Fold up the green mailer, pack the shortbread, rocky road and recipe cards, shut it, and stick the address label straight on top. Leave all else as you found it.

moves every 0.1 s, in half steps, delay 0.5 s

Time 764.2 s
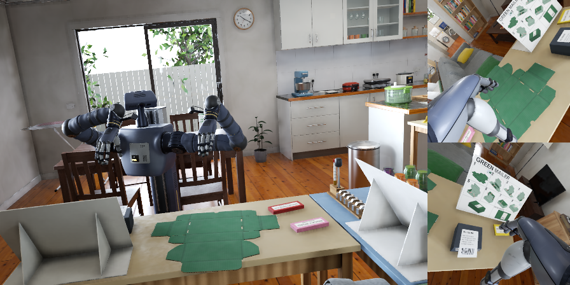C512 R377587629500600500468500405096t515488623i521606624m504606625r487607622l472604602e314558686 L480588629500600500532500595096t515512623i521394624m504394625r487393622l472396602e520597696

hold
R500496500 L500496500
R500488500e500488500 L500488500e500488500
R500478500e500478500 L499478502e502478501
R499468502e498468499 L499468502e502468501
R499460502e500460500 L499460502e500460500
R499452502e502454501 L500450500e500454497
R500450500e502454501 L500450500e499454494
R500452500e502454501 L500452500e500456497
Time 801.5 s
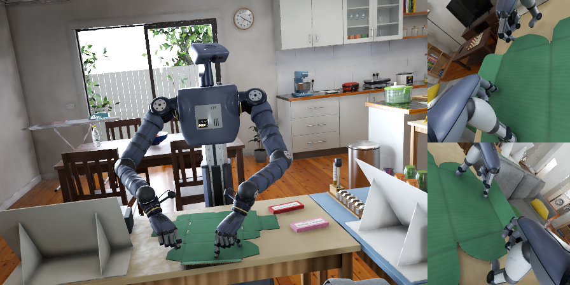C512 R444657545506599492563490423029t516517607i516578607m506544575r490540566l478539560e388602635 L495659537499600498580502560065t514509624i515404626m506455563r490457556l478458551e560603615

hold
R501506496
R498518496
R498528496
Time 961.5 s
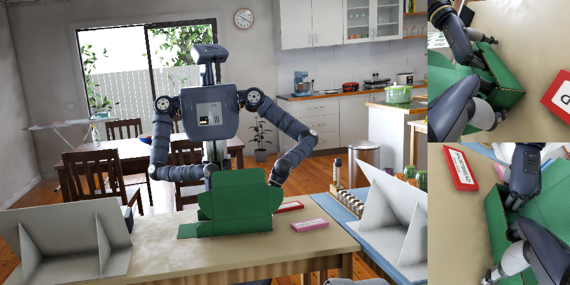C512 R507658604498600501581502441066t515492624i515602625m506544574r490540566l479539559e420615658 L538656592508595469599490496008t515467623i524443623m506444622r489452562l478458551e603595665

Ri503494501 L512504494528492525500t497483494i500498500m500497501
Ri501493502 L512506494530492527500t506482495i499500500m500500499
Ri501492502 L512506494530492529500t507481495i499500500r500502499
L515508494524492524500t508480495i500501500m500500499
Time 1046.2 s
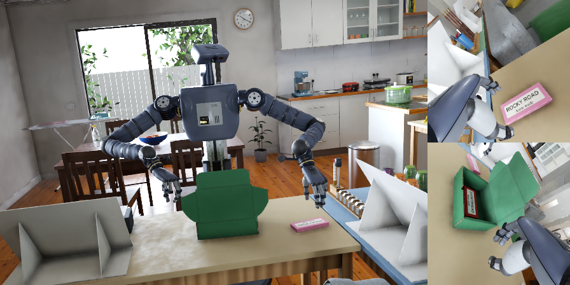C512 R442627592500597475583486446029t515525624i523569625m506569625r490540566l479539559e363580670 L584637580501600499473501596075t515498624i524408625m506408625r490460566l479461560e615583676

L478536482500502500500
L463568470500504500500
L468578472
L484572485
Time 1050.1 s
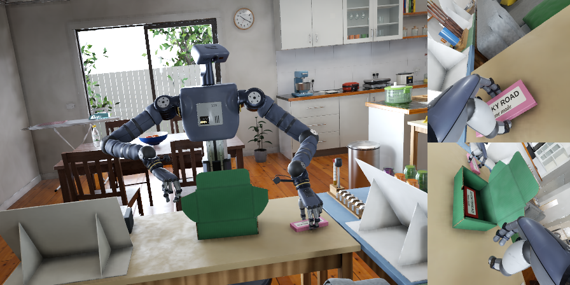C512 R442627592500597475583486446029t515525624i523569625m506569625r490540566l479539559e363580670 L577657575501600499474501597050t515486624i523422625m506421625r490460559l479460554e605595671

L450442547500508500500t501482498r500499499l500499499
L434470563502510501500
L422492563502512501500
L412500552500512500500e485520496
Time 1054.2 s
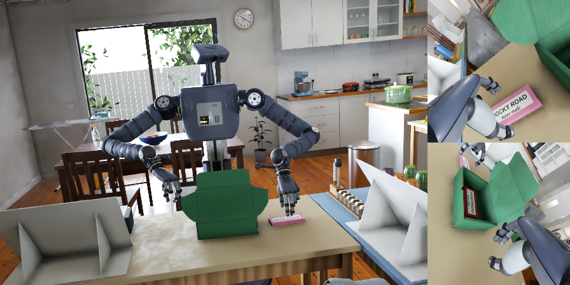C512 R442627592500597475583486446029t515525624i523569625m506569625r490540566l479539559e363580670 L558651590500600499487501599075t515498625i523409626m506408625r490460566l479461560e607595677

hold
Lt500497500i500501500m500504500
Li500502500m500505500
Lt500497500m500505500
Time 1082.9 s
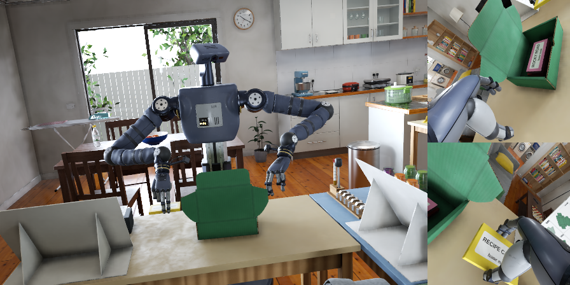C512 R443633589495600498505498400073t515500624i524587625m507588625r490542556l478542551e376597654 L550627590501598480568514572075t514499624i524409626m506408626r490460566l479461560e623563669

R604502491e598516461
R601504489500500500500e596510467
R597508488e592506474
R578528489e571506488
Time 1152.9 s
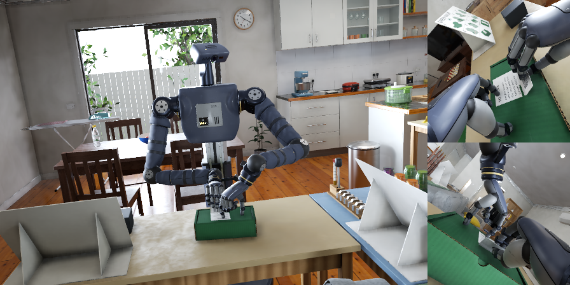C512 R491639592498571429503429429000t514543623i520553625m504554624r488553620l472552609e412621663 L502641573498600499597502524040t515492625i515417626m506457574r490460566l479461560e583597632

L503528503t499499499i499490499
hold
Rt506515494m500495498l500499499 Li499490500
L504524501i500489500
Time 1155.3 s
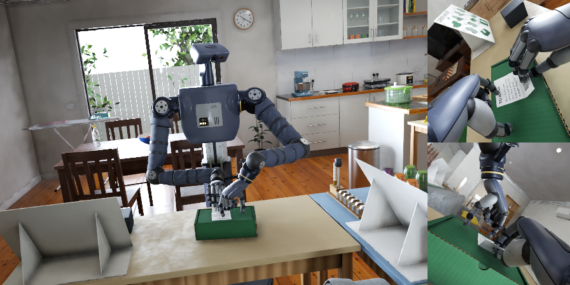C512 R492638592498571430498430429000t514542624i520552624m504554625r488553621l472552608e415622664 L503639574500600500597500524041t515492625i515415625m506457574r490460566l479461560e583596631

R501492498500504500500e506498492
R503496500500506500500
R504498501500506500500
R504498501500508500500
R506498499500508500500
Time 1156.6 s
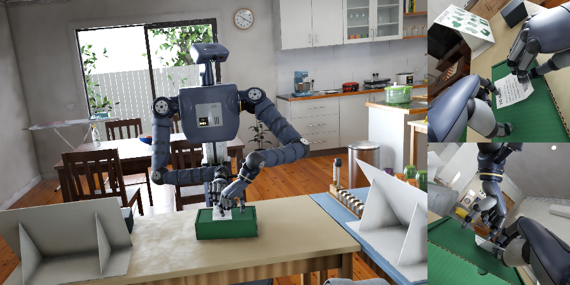C512 R493637592492571430492430429000t514543624i520552624m504554625r488553621l472552608e420623663 L503639574500600500597500524041t515492625i515415625m506457574r490460566l479461560e583596631

Rt501496500i500504500m500504500r500505500l500505500 L542502521500474500500
R498502499500496500500t501491500i500508500m500508500r500509500l499512500 L535514518500480500500
R500504500t501480500i500516501m500512500r500514501l500514501 L521522512
R500504503500496500500t502478500m500513500l500516501 L509524505500498500500
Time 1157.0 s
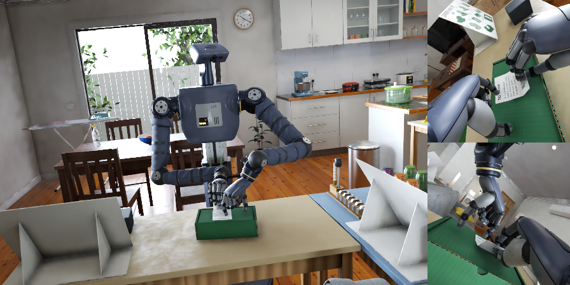C512 R493637592493571430493430429000t513541624i520553625m504555625r488553621l472552608e420622663 L508638576500600500593500536041t515492625i515415625m506457574r490460566l479461560e591595637

R500502513t503481499i500510500r500510500l500511500 L503524500
R501500524r500505500l500507500 L502528501t500499500
R503502528t501492500
R503502528t500493501 L504528501t500497500
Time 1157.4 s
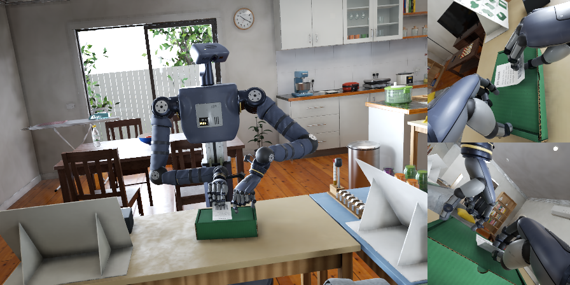C512 R493637592494571430495430429006t514537624i520557625m504559625r488558621l472558608e418622663 L516639580500600500586500551041t515492625i515415625m506457574r490460566l479461560e597595644

R504496537507500501500
R505486542514500498500t497494501e502506517 Lt499497501
R503472541521500499500t497495501
R503466528526500500500t498503501 Lt499496501
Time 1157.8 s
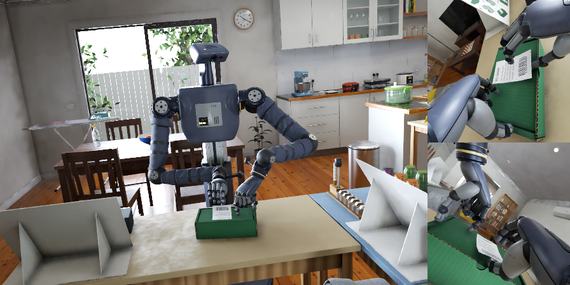C512 R493637595496571429496429430038t517519622i520572625m504572625r487572621l472575609e417622665 L517641581501600500585499552043t515494624i515415625m506457574r490460566l479461560e597595645

R503478512518500499500t500507501i501500501
R503494503
Rt500504500 Li500501501
hold
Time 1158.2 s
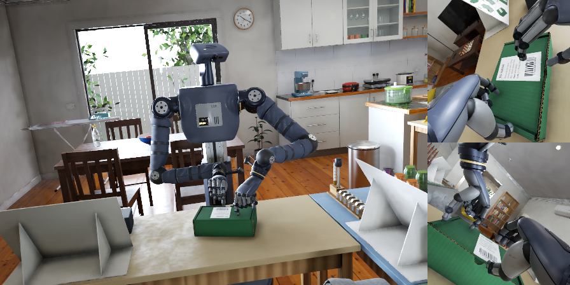C512 R494636603496574433495433426043t516515624i520572625m504572625r487573622l472576609e417623669 L517641581501600500585499552043t516493624i515414625m506457574r490460566l479461560e596595644

Lt498496501
Lt498495501
R501502493
R502502491
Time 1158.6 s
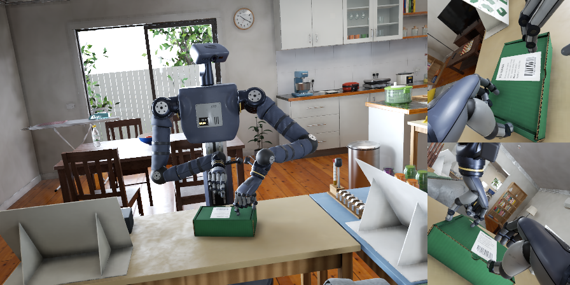C512 R494631608497582442495442418038t515520625i521572626m504572625r487573622l472576609e419624670 L517641581501600500585499552042t516493624i515414625m506457574r490460566l479461560e596595644

Lt497495500
hold
R501502496 Li500501499
hold
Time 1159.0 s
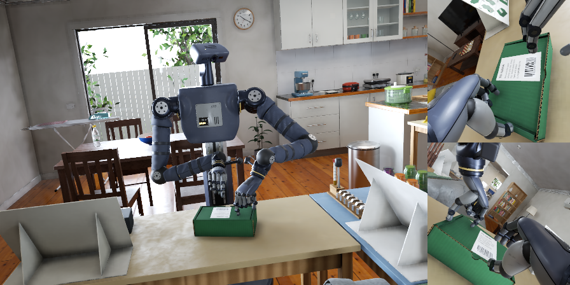C512 R494631608497582442495442419037t515521624i521572626m504572625r487573622l472576609e419624670 L517641581501600500585499552042t516493625i515415626m506457574r490460566l479461560e596595644

Rt502501500i500502500
Rt524513499i500514500m500510503r500503501 Lt497495500
Rt546533488i503545492m500527503r499515502l498507499
Rt549552472i504555482m500560492r497547494l493523495
Rt526561458i504548475m500563481r496561481l491534487 Lt498495500
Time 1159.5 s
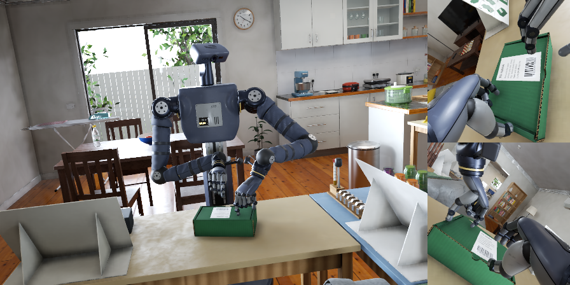C512 R494631607497582442495442419037t515521624i521572626m504572625r487573622l472576609e419624670 L517641581501600500585499552041t516492624i515415625m506457574r490460566l479461560e596595644

Rt494555459i502525482m500543480r497547479l491536479
Rt488532475i501512490m500518487r498525482l495521486
Rt492512489i501507493m500509491r499510490l498509492 Lt499495500
Rt494503499i501505495m501507493r499506494l499505494
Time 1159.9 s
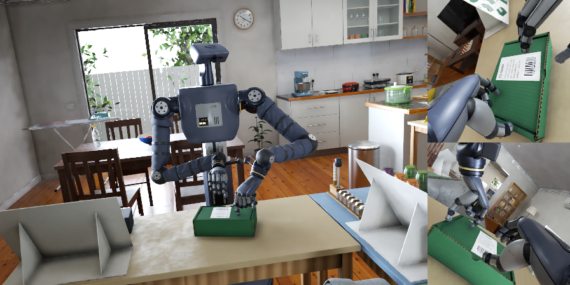C512 R494631607497582442495442419042t551541620i523603623m504592629r487583624l471580609e419624670 L517641581501600500585499552041t516492624i515415625m506457574r490460566l479461560e596595644

R503512490504502501500t496502500l499503496 Li500500501
R507536472514508498500l499503496 Lt500494501
R513556459522512498500m500501499 Li500499501
R515564453525514497500e541500484
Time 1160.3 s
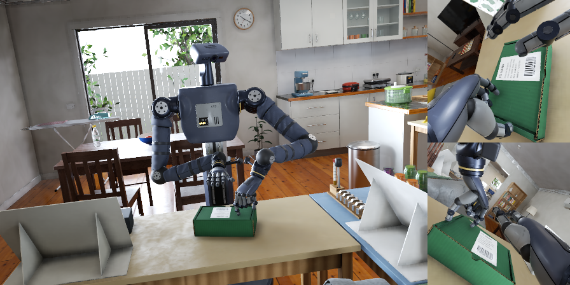C512 R494631607497582442495442419027t560602575i526640601m504647608r483641602l461619590e419624670 L517641581501600500585499552041t516492624i515415625m506457574r490460566l479461560e596595644

R512562453522512498500t500499500e536498480
R508558461517510498500e527498486 Lt501494501
R505552471510506498500t499500500 Lt501494500
R501542483 Li499499499
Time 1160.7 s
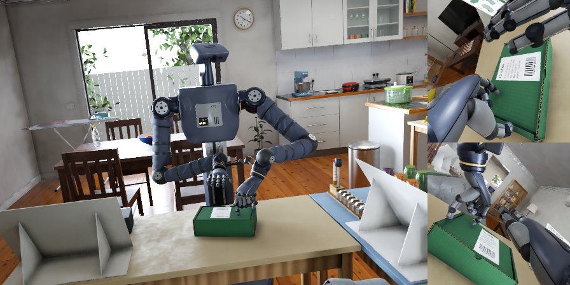C512 R495637604495585448491448415030t556604574i527644596m505653603r482645597l460622586e424625669 L517641581501600500585500552041t516492624i515415626m506457574r490460566l479461560e597595645

R500534490 L503528503
R499528494
R502520504 Li500499500
R505512522502500501500
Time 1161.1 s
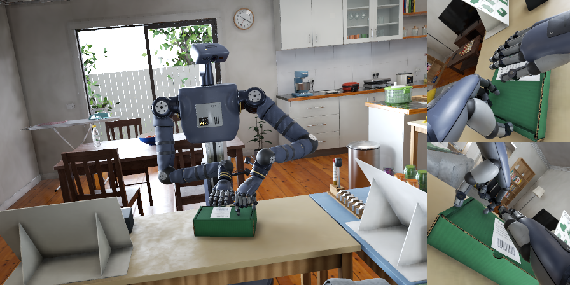C512 R497649597493592461483461410030t556604574i527644597m505654602r482645597l460622585e429624666 L517641581501600500585499552041t517492624i515415626m506457574r490460566l479461560e597595644

R507506526t501500500m500499501
Ri500499501
Rr500499501
Ri500499502m500498503 Lt501496501
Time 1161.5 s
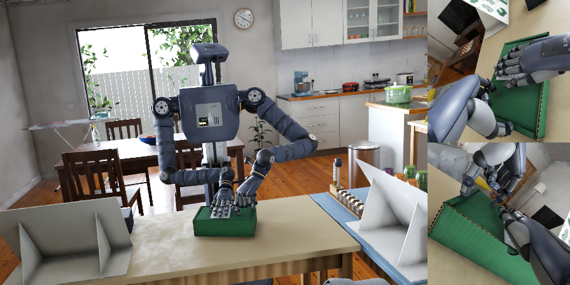C512 R497657595493592462482462409030t555604574i527644597m505654601r482645597l460622585e430624667 L517641581501600500585499552040t517491624i515414625m506457574r490460566l479461560e597595644

R501502496500500500500m500497503r500499502 L501502496500500500500
Rm499498502
R500502497m500499501r501498502 Lt500500501i500501500
Rm500497503r501497503 Lt498503500
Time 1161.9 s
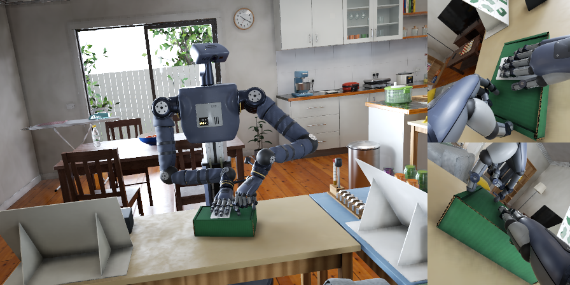C512 R498657599493592462482462409031t556604574i527644596m505655600r482646596l460622585e431625669 L517641581501600500585499552040t517491624i515414625m506457574r490460566l479461560e597595644

Lt497503500
R501504508503500500500r500499500 L502510501t497504499
R503504531506500499500 L502522504500500503500t497504499
R507506549m500497503 L505532507t497504499
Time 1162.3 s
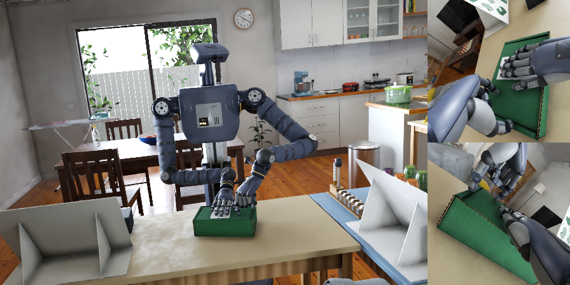C512 R498657598492592462483461410030t556604574i527644596m504654601r482646597l460622585e431625669 L517641580502600500585498552038t518488625i515414625m506457574r490460566l479461560e597595644

R508506550i499499500m500497504r500500501 L507532508t497504500
R508506545i499499500m500496504r500501500
R509504540i500499499r500499501 L506530502500502503500t499505501
R510504542i500500498m500497504r500499501e502502520 Lt499506501i501501500
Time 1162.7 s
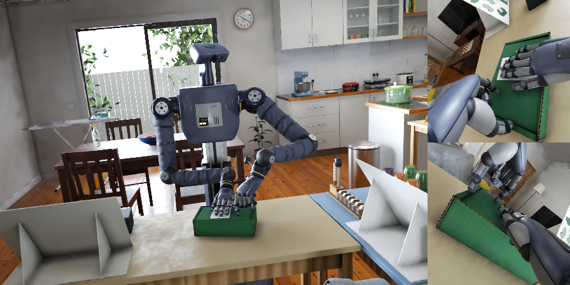C512 R498657600492592462482462409030t556604574i527644597m504654601r483645597l460622585e430625671 L517641580501600500585499552039t517490624i515414625m506457574r490460566l479461560e597595644

R512504543i501501497m500496505e503502518
R509504533i501501496m500497504r500501500
R506504518i501502495 Lt499506501
Ri501503495m501497503
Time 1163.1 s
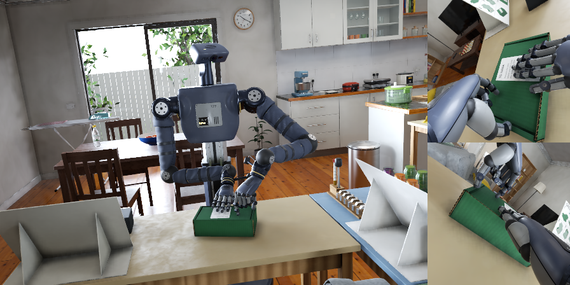C512 R500657610493593463482462409030t556604574i526643598m504654601r483645597l460622585e431626676 L517641581501600500585499552039t514489623i515414625m506457574r490460566l479461560e596595645

Ri500500501r500501499 Lt499507501
R503502497503500500500i500498504r499501498
Ri499496505m500500501l502497504
R503502497i499496505r500502498 Lt499507500
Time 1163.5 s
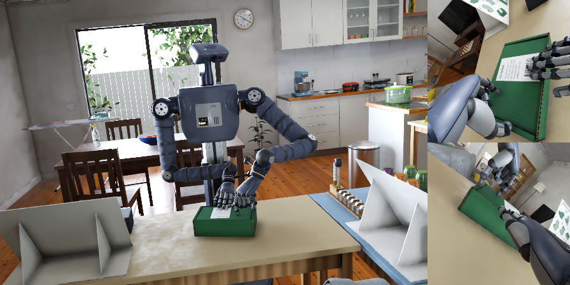C512 R501657618493593463482462409029t556604574i527644597m504653602r483645598l460622585e431626680 L517641581501600500585499552039t515490624i515415625m506457574r490460566l479461560e596595644

Ri499496505m500499501r500504495l502497504
Ri499496505m500503496
Ri499494506m500504495r500503495
Ri498492508r500499500 Lt499508499
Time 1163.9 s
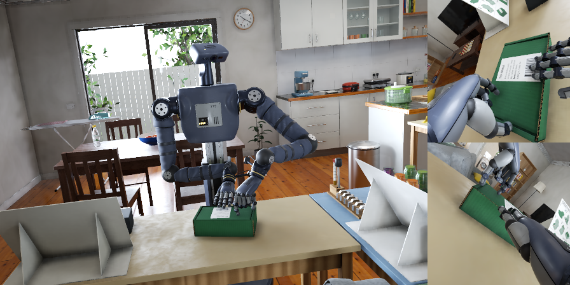C512 R501657619493593464482463409030t556604574i527644597m504654602r482645598l460622585e431626681 L516641580501600500585499552039t515490625i515415625m506457574r490460566l479461560e596595644

Ri498491509m500502496
Ri499490509m500499501r500501498 Lt500508500
Ri499492508m500497504
Ri500494506m500496505
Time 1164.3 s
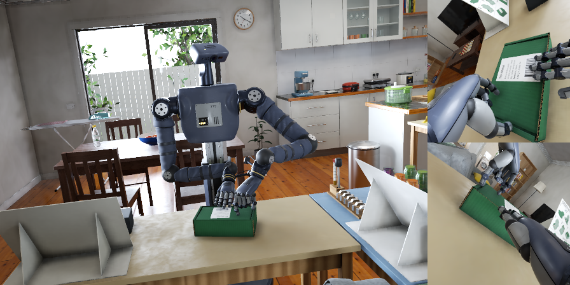C512 R502657619493593463482463409030t556604574i526642599m504655601r482648594l462619590e431626681 L516641580501600500585499552040t515490624i515415625m506457574r490460566l479461560e596595644

Ri501495505 Lt501507500
Ri501498502
Ri501500500 Lt502507500
R497496497506496499500i501501498
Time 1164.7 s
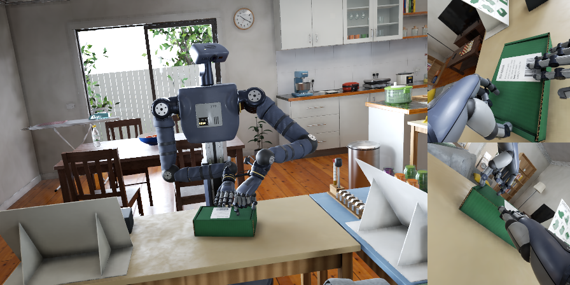C512 R502657619493593463482462409030t556604574i526640601m504657597r483645598l462619590e431626681 L516641580501600500585499552040t515491624i515415625m506457574r490460566l479461560e596596644

R488472496512482494500i501502497 Lt502506501i499500500
R479456481515472491500i501501498
R474464446511470493500i499499501e436488452
R476482414509470495500i499498503e440482431
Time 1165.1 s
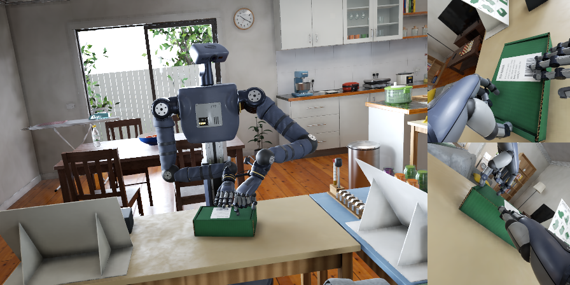C512 R502657619493593463482462409029t556604574i526641600m504653602r483645598l462619590e431626681 L516641580501600500585499552040t515491623i516415625m506457574r490460566l479461560e596596644

R478492400508472496500i499498503e445476428
R483502409505478497500e456476439
R488518439503486497500
R495532468 Lt501506501
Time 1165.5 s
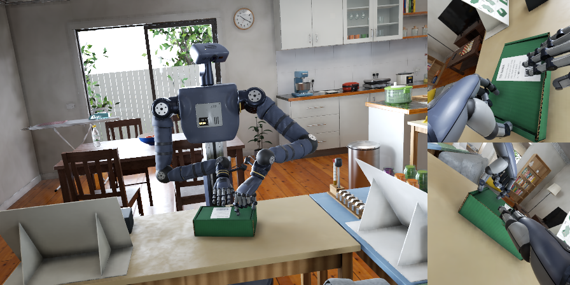C512 R498650615503595470497470405029t556604574i527643598m504653602r483645598l462619590e420625675 L517641580501600500585499552040t516490624i515415625m506457574r490460566l479461560e596595644

R498532486
R503524503
R504518521r499504495
R506514538i500499500m500498503r499504495l500498502
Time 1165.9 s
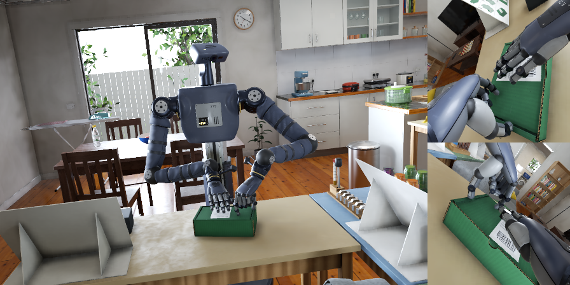C512 R494650598510596475512474404028t556604574i526641600m504653602r483645598l462619590e412621664 L517641580501600500585499552040t516491624i515415625m506457574r490460566l479461560e596595644

R507512546504500501500i500499501m500496505r498503495l500497504
R509512546i500497503m500493508r500501499l499497504
R509512546i499495506m500491510r500499501l499496504e498506522
R508512545i499492508m501491510l500495505
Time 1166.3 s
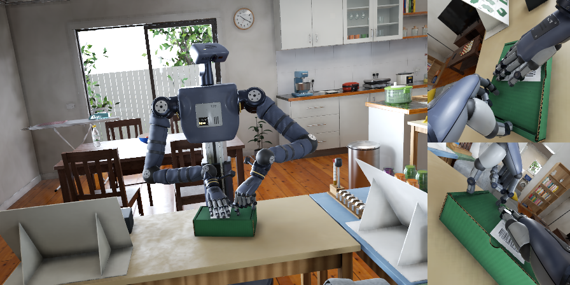C512 R494654597511596474513473405030t556604574i526643598m504655600r483647595l462620588e411621665 L517641580501600500585499552039t516490624i515415625m506457574r490460566l479461560e596595644

R507514546i499492508m501491509r501497503l499500500
R508516547i500494506m501494506r501496505l500503496
R508516547i501495504m501496504l501503496 Lt501507500
R508510545512502502500i501497503m500496504l502503496
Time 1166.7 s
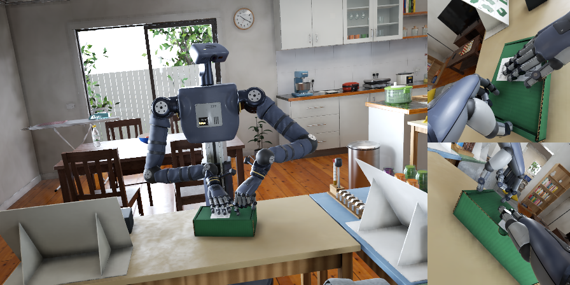C512 R495655607511596473513472405029t556604574i526642599m504654601r482648593l461619590e410622670 L517641580501600500585499552039t516490624i515415625m506457574r490460566l479461560e596595644

R507500533522504505500i502498502m500496504r500498502
R507490523532506508500m499496504r500497503e530506491
R507484521535508508500m498495505l499503496
R506482518535508508500i499498502m498494506r500495504l498502498
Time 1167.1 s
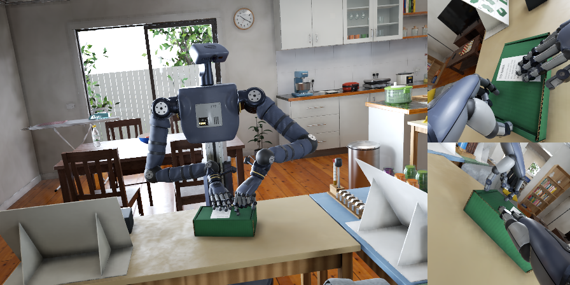C512 R497655616511596473513471405028t556604574i526640601m505653602r483645597l462620589e411623676 L517641580501600500585499552040t516490624i515415625m506457574r490460566l479461560e596595644

R506482518535508508500i498499501m498493508r500495505 Lt501507500
R506484515531506507500i497499500m498494507l499500499
R504494508520502503500i497499500m499495506r499497504l500499501
R502504504i498498501m500494507l500498502
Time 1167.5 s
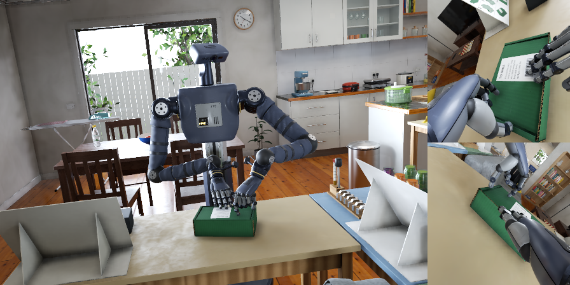C512 R497652621508599485510485402029t556604574i527641600m505654601r483645598l463620589e414624677 L517641580501600500585499552040t516491624i515415625m506457574r490460566l479461560e596595644

Ri500499502m501493508r500499502
R500508503506502502500i502496505m503493508r500501499
Ri503496505m504492508r501503497
R502510501i504496504m504495506r501504495 Li501499501
